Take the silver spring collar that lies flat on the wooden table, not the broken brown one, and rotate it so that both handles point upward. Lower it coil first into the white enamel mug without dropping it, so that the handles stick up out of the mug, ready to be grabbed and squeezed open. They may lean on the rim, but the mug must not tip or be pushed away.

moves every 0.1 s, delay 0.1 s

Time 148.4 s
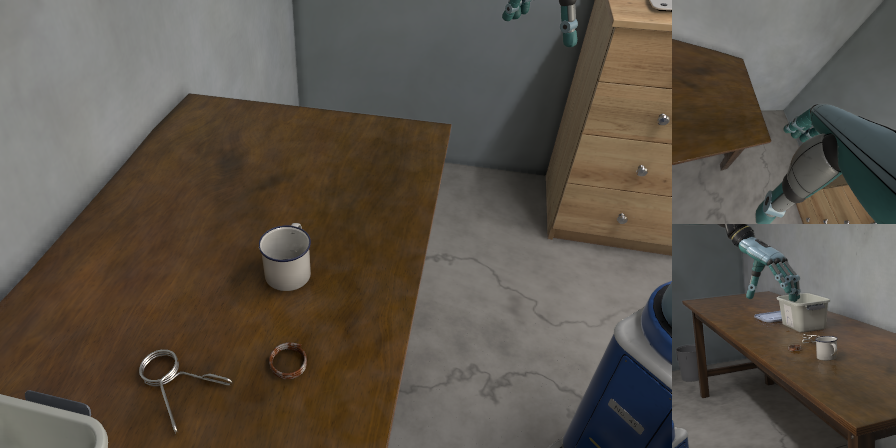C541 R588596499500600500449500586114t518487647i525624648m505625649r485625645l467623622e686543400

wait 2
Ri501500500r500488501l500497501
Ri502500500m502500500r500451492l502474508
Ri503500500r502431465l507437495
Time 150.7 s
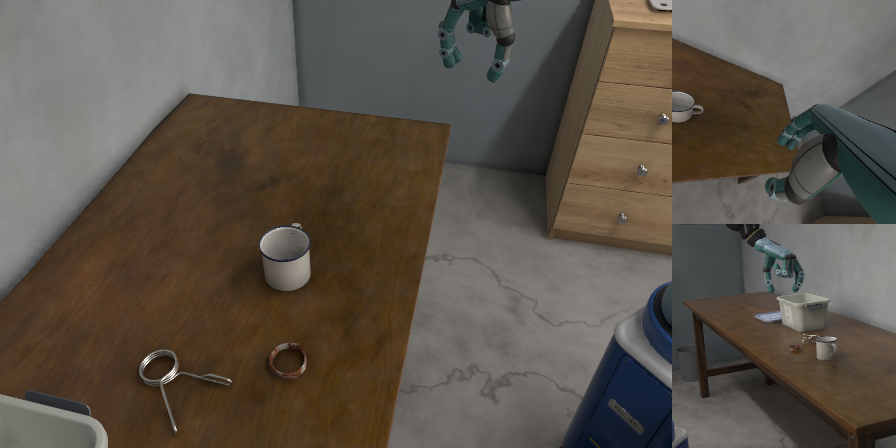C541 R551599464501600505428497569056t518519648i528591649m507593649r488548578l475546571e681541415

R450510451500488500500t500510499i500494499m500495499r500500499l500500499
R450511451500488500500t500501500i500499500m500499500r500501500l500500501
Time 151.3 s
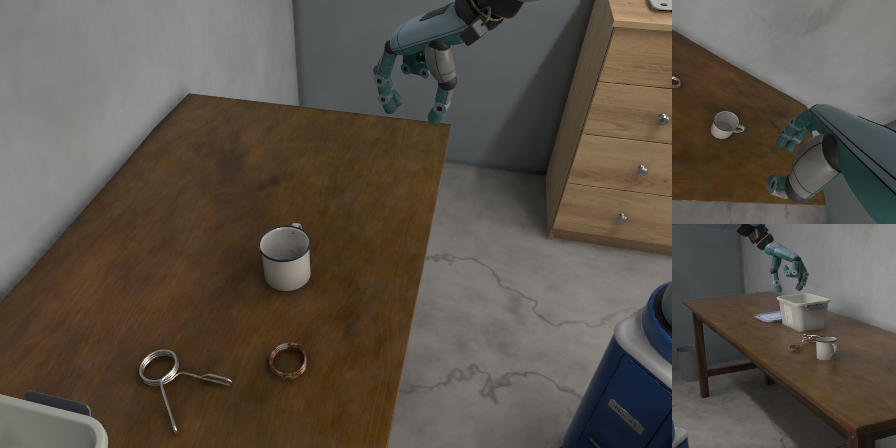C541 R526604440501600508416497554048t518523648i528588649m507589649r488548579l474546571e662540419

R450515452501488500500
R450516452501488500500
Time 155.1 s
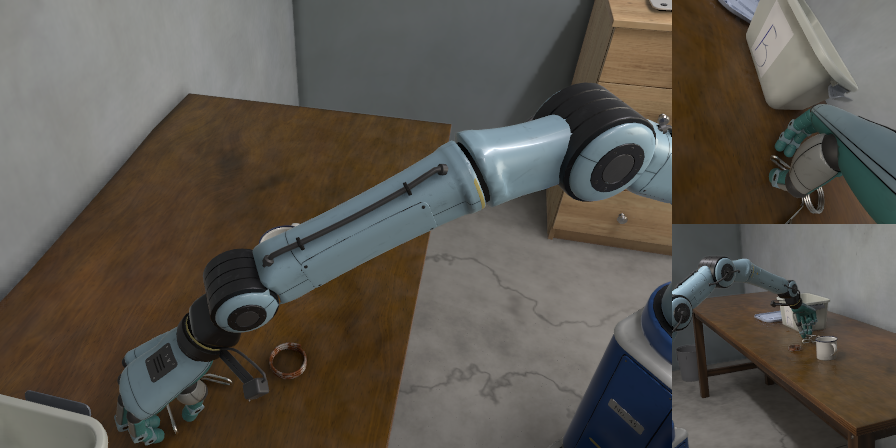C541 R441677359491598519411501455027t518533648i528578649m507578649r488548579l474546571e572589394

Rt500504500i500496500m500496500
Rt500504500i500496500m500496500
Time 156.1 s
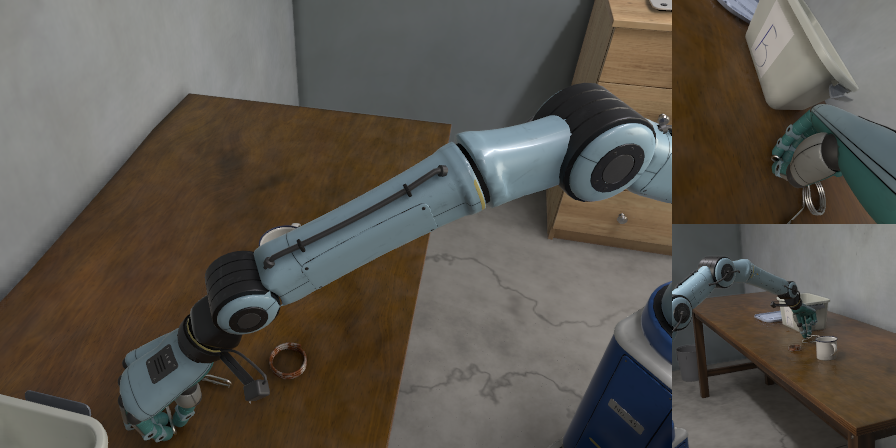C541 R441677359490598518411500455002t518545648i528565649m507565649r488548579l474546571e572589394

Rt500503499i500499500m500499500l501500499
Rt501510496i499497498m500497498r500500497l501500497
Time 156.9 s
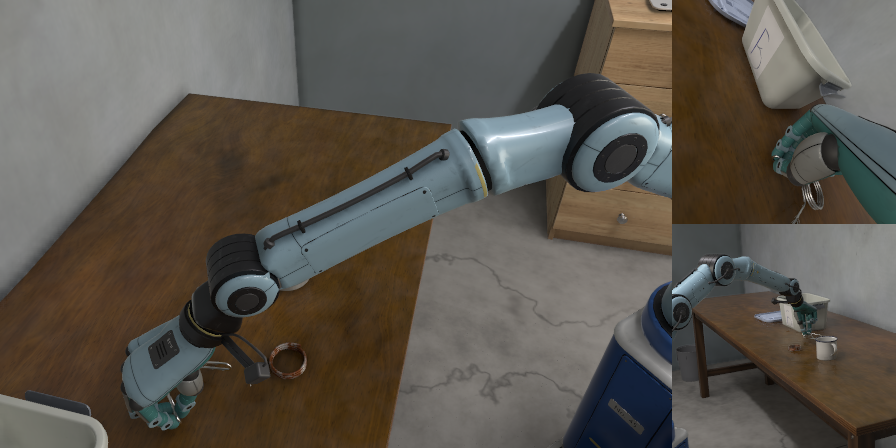C541 R443673362494599514410501456000t518548647i528561648m507564649r488548573l475547566e573587396

R516449533484508489500t501511496m500493496r500501497
R517449538482509487500t502513495i499495498m499491495r500501497l500501497
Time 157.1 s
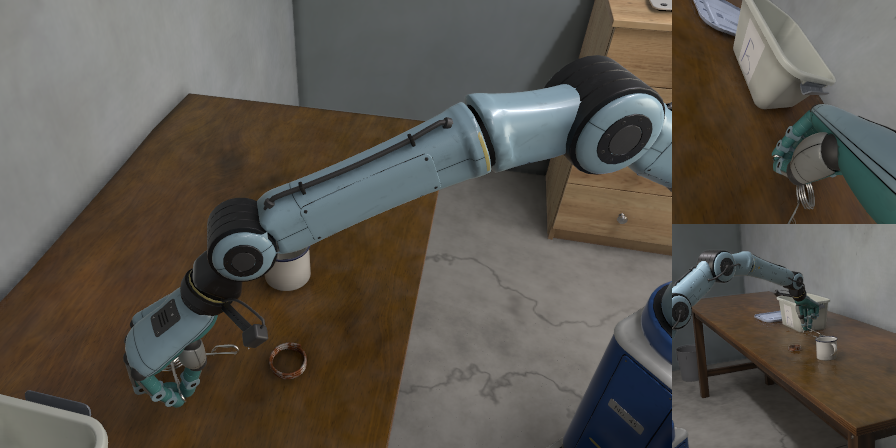C541 R446665366500600506408502460000t518548648i528561649m508565649r489548571l475547564e575583400

R518451541482509487500t502515494i499494497m499490495r500501497
R518454542481509487500l500501498
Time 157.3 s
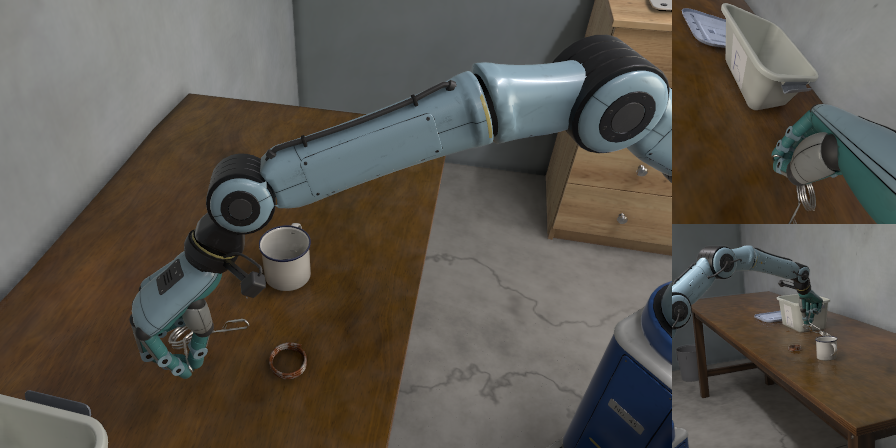C541 R449656372507600495407505465000t518549647i528561649m508564649r489549569l475548562e577579405

R518458544481509487500r499501498l500501499
R517462545481509486500r499502499l500501499
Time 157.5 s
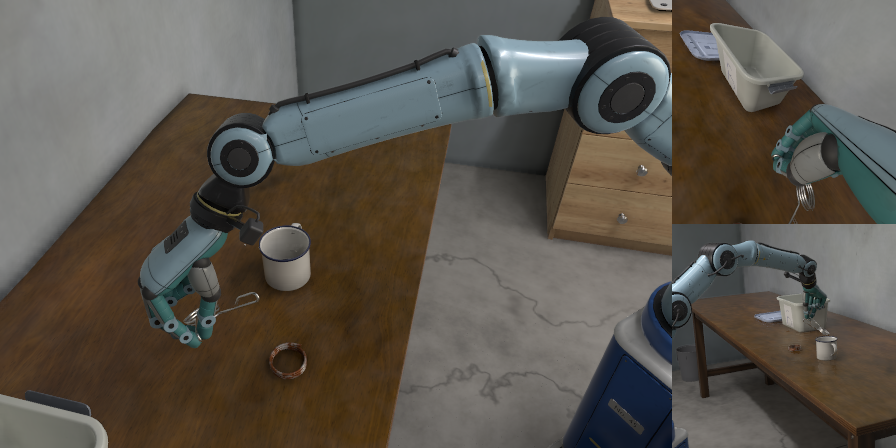C541 R452649379514598483405508469000t518549647i528561648m508565649r489549568l474548561e579576410

R516467546482509486500
R516470547482509486500
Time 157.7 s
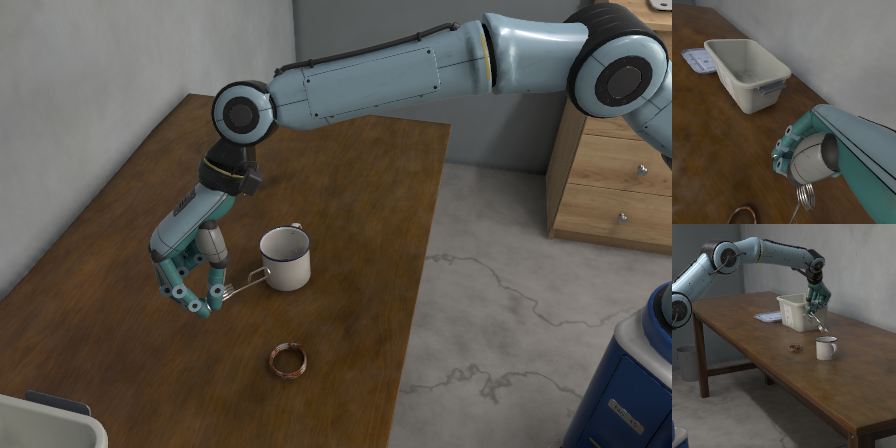C541 R456642386520594472404512473000t518549647i528561648m508565649r488550567l474549561e580574416

R515474548482509486500
R514478548481509486500
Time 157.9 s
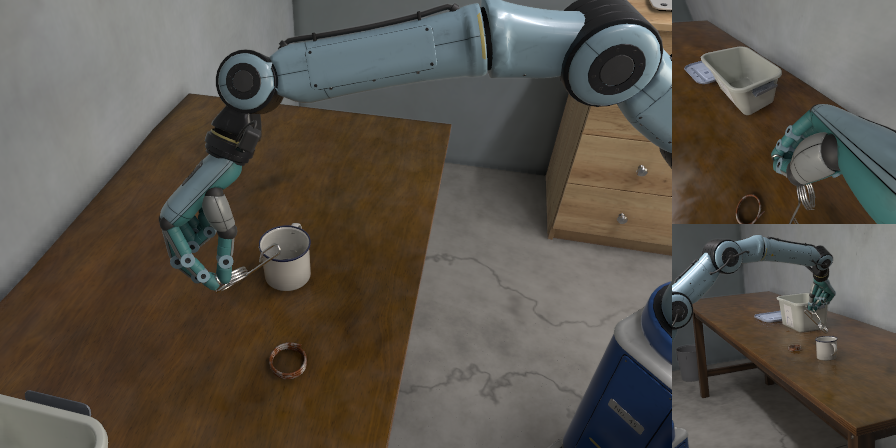C541 R459637393525589461404517477000t518549647i528561648m508565649r488551567l474549560e581573421

R513482547481509487500
R512486547481509487500
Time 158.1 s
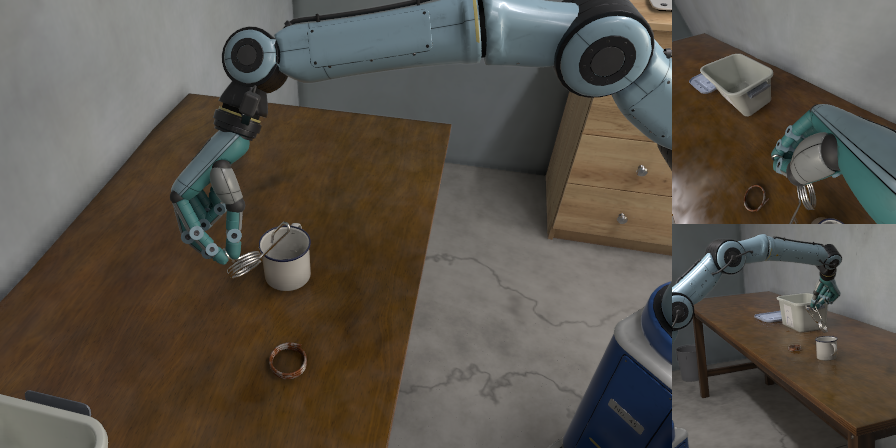C541 R461633401529581450405522480000t518549647i528561648m508565649r488551567l474549560e581573427

R511490546482509487500
R510494544483508487500i499495498m498489494l500501500
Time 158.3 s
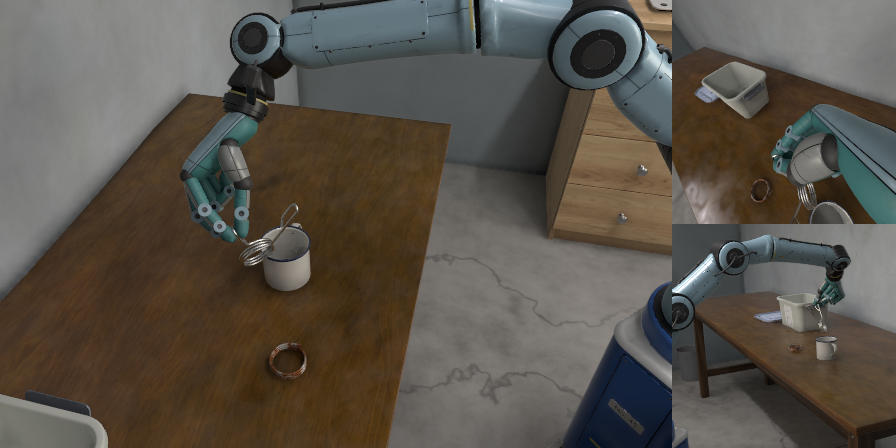C541 R463630408532573439405526482000t518549647i528561648m508565649r488551567l474549560e581574432

R509497540484507488500
R507500533486506490500
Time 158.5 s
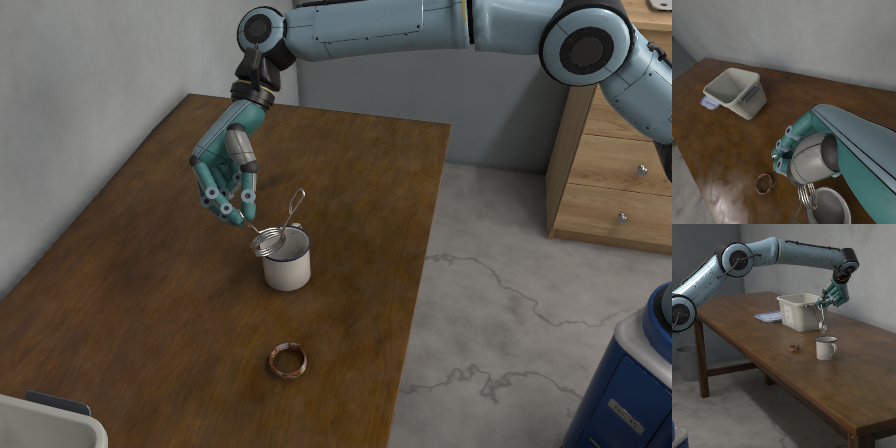C541 R465629415533564431406532484000t518549647i528561648m507564649r488551567l474550560e581575438

R505503526488505492500
R503503518492504494500
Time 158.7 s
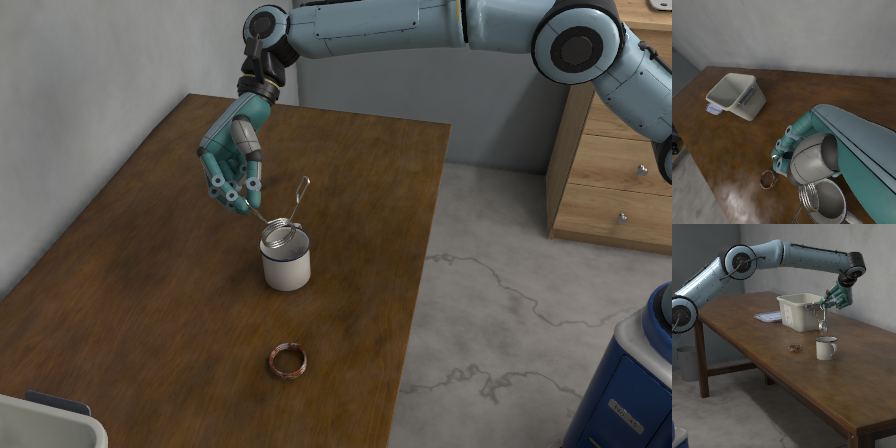C541 R466629420534556425408536485000t518549647i528561648m507564649r488551567l474550560e580577442

R502501510
hold
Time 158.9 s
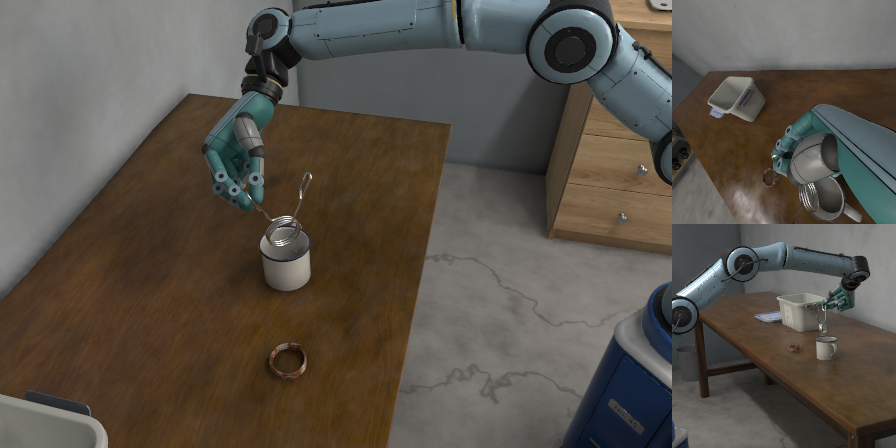C541 R467629423534551421409538485000t518549647i528561648m507564649r488551567l474550560e580578445

hold
hold
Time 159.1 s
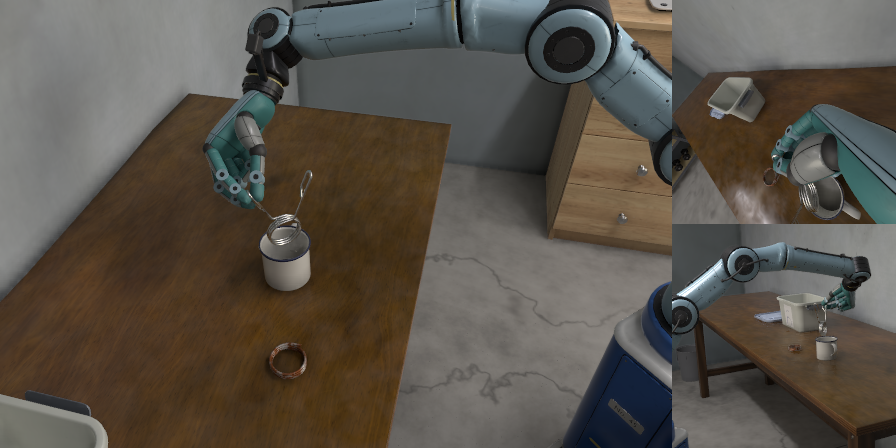C541 R467629424534551421409538485000t518549647i528561648m507564649r488551567l474550560e580578445

R502500501503499502500
R503501502506499504500
R504505501509500506500
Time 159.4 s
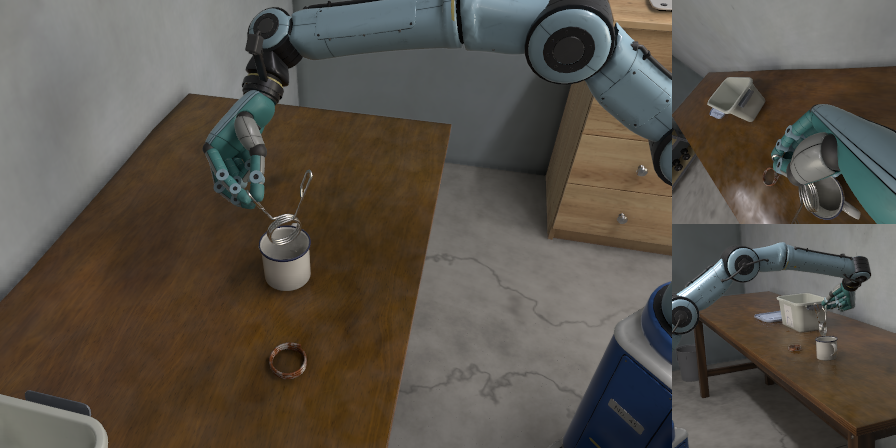C541 R467629424534551421409538485000t518549647i528561648m507564649r488551567l474550560e580578445

R505511499510500507500
R505520498509500506500
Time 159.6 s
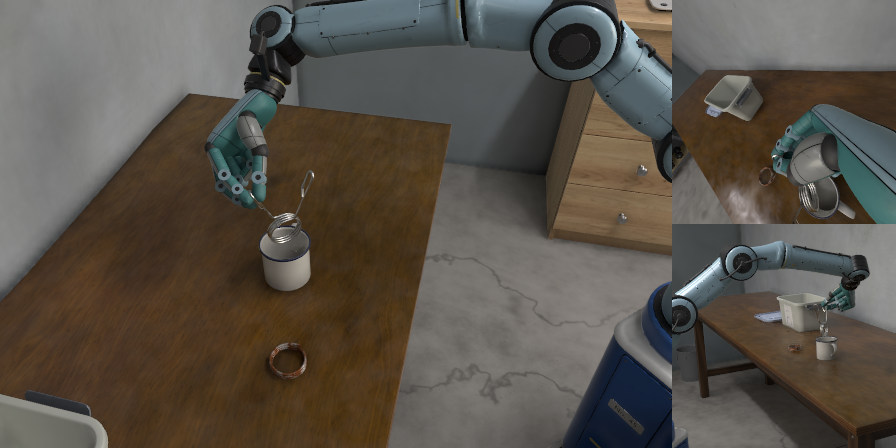C541 R468630424533556424408536486000t518549647i528561648m507564649r488551567l474550560e581576444

R505528498508500505500
R503532499505500503500
